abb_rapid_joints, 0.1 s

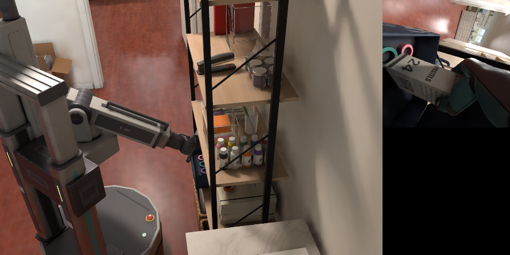R joints 50 62 19 -99 57 -2, 533 -320 148, 78 -41 -47, 47 88 0, 45, tips 16 19 122, 21 79 124, 4 78 123, -12 78 120, -28 80 107. Torso joints 455. Camera -773 -1304 1396, 62 53 -58, 62 -78 -4
MoveAbsJ [50.3,61.9,19.3,-99.2,56.6,-2.0], vmax, fine, tool0;
g_MoveTo 44.8;
Set_thumb [15.9,18.9,121.8];
Set_index [20.9,79.3,123.8];
Set_middle [4.1,78.1,122.7];
Set_ring [-12.3,78.3,119.5];
Set_little [-27.8,79.8,106.7];
Set_torso [455.5];

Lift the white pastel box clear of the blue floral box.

MoveAbsJ [51.3,62.2,14.8,-98.7,58.4,-3.9], vmax, fine, tool0;
g_MoveTo 29.9;
Set_thumb [18.2,47.7,112.6];
Set_index [20.6,72.0,123.8];
Set_middle [4.2,68.6,120.7];
Set_ring [-12.2,73.5,119.3];
Set_little [-27.9,79.7,106.6];
